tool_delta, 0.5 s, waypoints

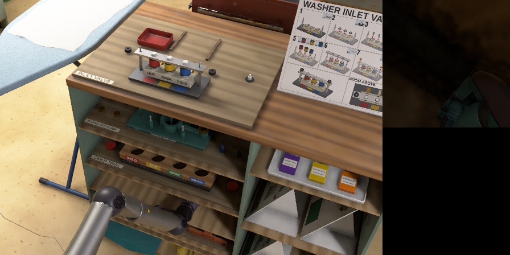R 62 1527 1237, 26 75 61, 29 -66 70, 0, tips 21 44 80, 17 48 124, 7 44 75, -10 40 66, -22 39 60. Base. Camera 1856, 2 68 73, 100 -3 0

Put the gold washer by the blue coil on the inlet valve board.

R501486489t501501501i500501500m499500501r501500501l500500500
